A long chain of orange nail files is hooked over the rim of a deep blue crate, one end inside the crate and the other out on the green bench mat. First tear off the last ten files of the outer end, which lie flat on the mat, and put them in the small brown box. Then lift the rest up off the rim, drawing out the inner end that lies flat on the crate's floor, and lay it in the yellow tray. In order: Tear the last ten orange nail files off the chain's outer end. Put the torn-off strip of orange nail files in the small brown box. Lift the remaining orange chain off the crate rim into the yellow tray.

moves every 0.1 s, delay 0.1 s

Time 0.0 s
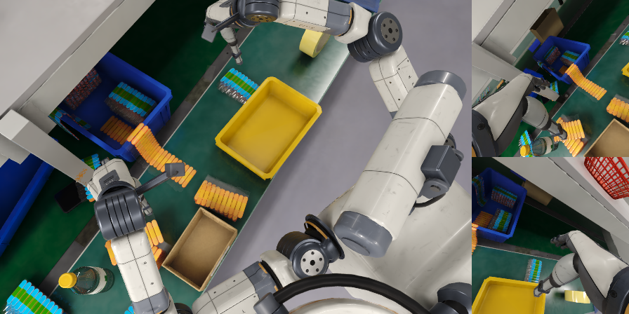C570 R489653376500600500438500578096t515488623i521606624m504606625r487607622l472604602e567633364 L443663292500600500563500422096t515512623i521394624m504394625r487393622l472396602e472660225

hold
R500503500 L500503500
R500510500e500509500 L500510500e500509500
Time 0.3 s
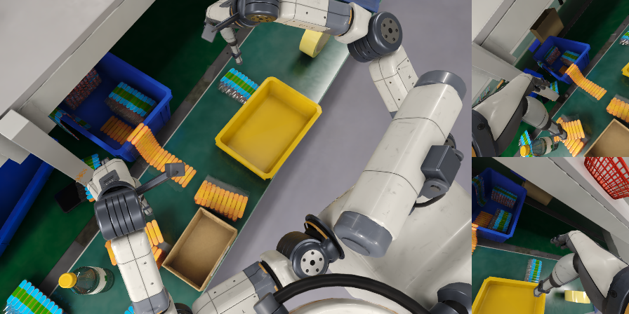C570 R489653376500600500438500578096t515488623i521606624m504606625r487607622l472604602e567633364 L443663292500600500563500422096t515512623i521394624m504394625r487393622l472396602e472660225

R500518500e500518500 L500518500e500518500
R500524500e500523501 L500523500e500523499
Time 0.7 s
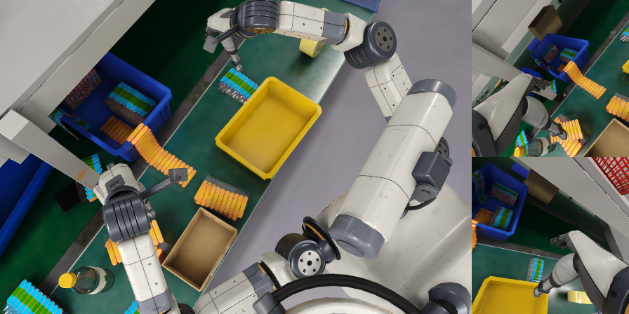C570 R489662376500600500438500578096t515488623i521606624m504606625r487607622l472604602e567639364 L443671292500600500563500422096t515512623i521394624m504394625r487393622l472396602e472666225

R500518500e499519499 L500518500e499520501
R500510500e499514497 L500510500e498515504
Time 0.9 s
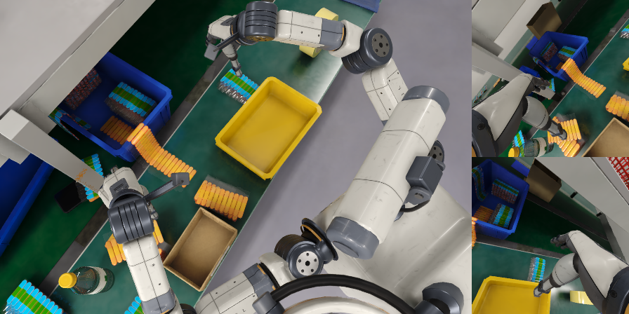C570 R489667376500600500438500578096t515488623i521606624m504606625r487607622l472604602e567644365 L443676292500600500563500422096t515512623i521394624m504394625r487393622l472396602e472671224

hold
hold
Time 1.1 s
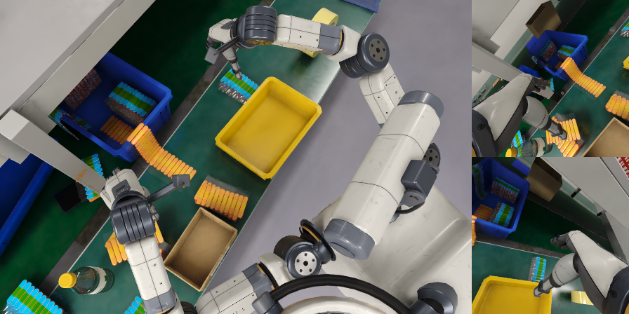C570 R489668377500600500438500578096t515488623i521606624m504606625r487607622l472604602e567647364 L443678292500600500563500422096t515512623i521394624m504394625r487393622l472396602e472674225

L500500500
R500501500
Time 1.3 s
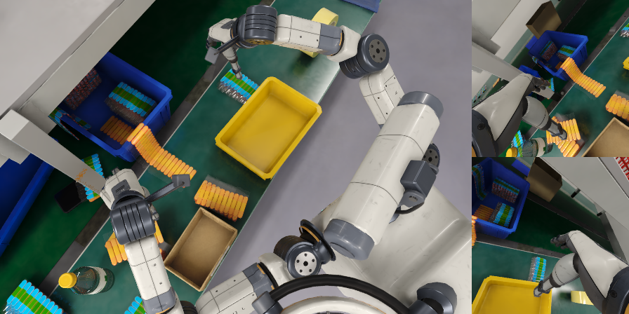C570 R489668376500600500438500578096t515488623i521606624m504606625r487607622l472604602e567648364 L443678292500600501563500422096t515512623i521394624m504394625r487393622l472396602e472675225

hold
R498504499499500501500t500511501i500489501m500488500r500488500l500491504 L499502501501499499500t500489501i500511501m500512500r500512500l500509504
R493510497498500504500 L498505502503498497500
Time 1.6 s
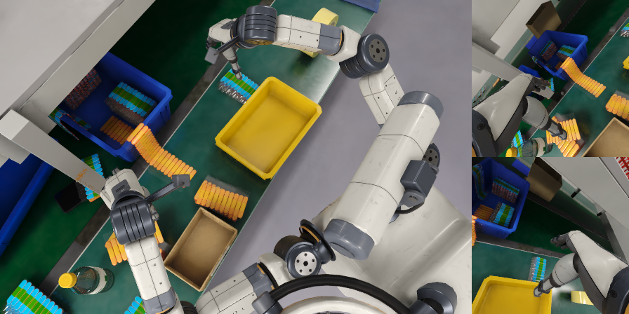C570 R489668376500600500438500578096t515488623i521606624m504606625r487607622l472604602e567648364 L443678292500600500563500422096t515512623i521394624m504394625r487393622l472396602e472675225

R488517495496501508500t500513501i500487501m500488500r500489500l500493504 L497509504506497494500t500487501i500513501m500512500r500512500l500507504
R484523494494501511500t500512500i500489500m500488500r500489500l501493503 L496511506509496492500t500488500i500511500m500512500r500512500l501507503
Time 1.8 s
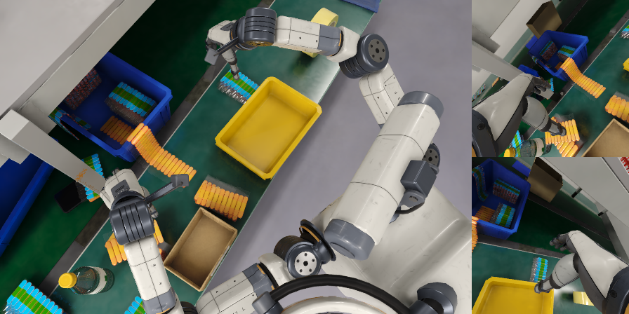C570 R487670376498600499438500578085t515496624i521596626m504597625r488597622l472597606e567649365 L443679292502600502564500423085t515504624i521404626m504403625r488402622l472403606e472675225

R481527493492501513500t500512500i500489500m500488500r500488500l501482503 L495514507511495490500t500488500i500511500m500512500r500512500l501514503
R478531492492501514500t500512500i500490500m500488500r500489500l501482502 L494515508512494489500t500488500i500510500m500512500r500512500l501517502
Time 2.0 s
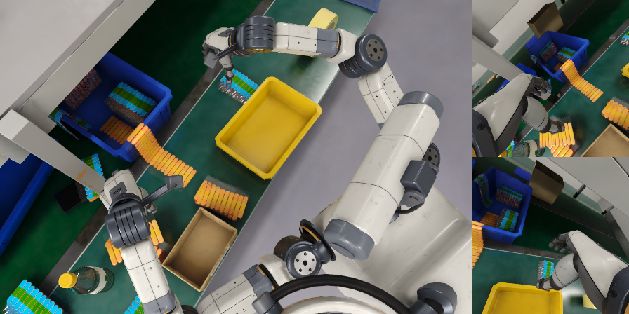C570 R484675374490599495439498579074t515502625i521590626m504592625r488593622l472595607e568652367 L442681294508599509566501425074t515498625i521410626m504408625r488408622l472405607e473676223

R476533491492501515500t500511500i500489500m500488500r500488500l500486500 L494516508513494488500t500489500i500511500m500511500r500511500l500509501
R477533491491501515500t500510500i500488500m500488500r500488500l500489500 L494516508513494488500t500493500i500503500m500502500r500505500
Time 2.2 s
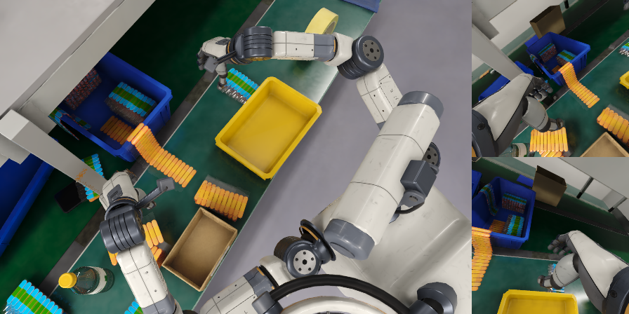C570 R479681372480597489439497580058t515510624i521584626m504583625r488584622l473581609e568657370 L441684296515597518569502428058t515490624i521416626m504417625r488416622l473417609e475678220

R478533491491502515500t500509500i500488500m500488500r500488500l500495500 L494517508512494489500t500499500i500504500m500504500r500504500l500502500
R477534491491502515500t500509500i500494500m500495500r500495500l500495500 L495517508512494489500t500498500i500503500m500503500r500502500l500503500
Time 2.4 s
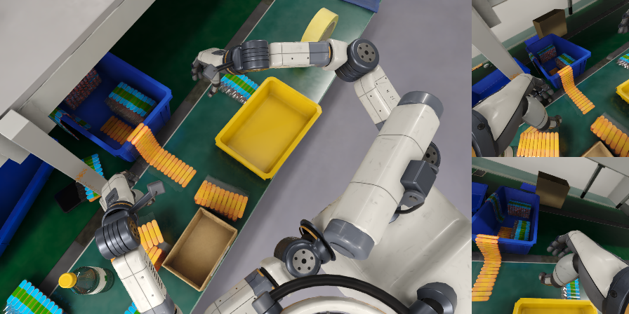C570 R473688370469593482440495580045t515516625i521576626m504576625r488577622l473575609e568663373 L440688298523593528573503431047t515484625i521422626m504422625r488422622l473419609e476679218

R476534491492501515500t500503500i500495500m500495500r500495500 L495517508513494488500t500492499i500507499m500504499
R477533491492501515500t500504500 L494517508513494488500t500497500i500502500m500502500
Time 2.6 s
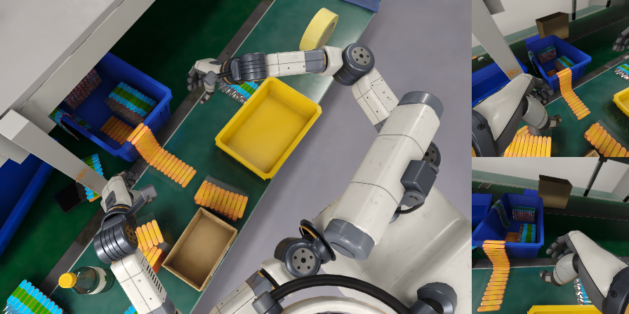C570 R468695368458588477442494581033t515521625i521570626m504570625r488571622l473571609e568670374 L439691300529588537576503435046t515484625i521423626m504423625r488423622l473421609e478679216

R477534490491501515500t500502499i500497499m500498499 L494519509513494489500t500490498i500505499m500503499
R477534490491501515500t501510498i500494499m500497499e498520498 L495521511512494489500t500503500i500498500m500500501e503506496
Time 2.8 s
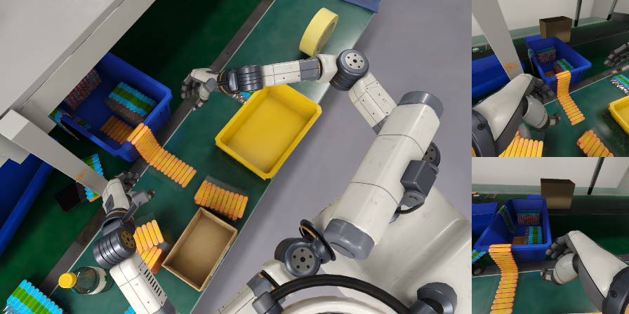C570 R462702365449581472443493582030t515523625i521568626m504568626r488569622l473570609e567677374 L438695302534581547579502439038t515479624i521427625m504425625r488424622l473422609e479680214

R476535490492502515500t500503500i500498500m500499500e493540492 L494527512510495490500
R475534490492502515500t500507499i500496499m500498500 L494532515507497494500m500499500
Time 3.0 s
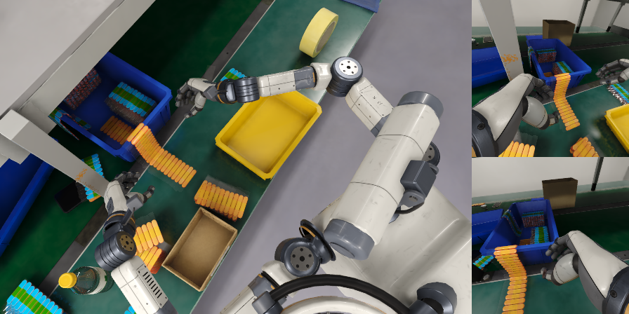C570 R458707363442575468444493583027t515525624i521567625m504567625r488568622l473570609e566682374 L437698304537575554581502441035t515477624i521427625m504426625r488424622l473422609e480681213

R473533491493502512500t499497501i500503500m500501500 L495532515504498497500
R470528491497501507500m500501500 L497527512
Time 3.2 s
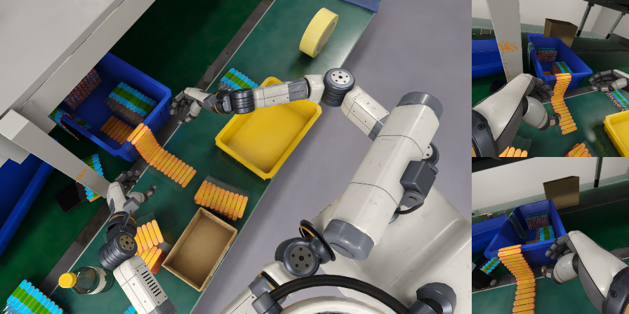C570 R451716360432563463447492584021t515529624i521564625m504566625r488568622l473570609e564693371 L436706308541568561583500444041t515481624i521425625m504425626r488424622l473422609e480681214

R472521491499500503500 L498517507
R478515494e480498481
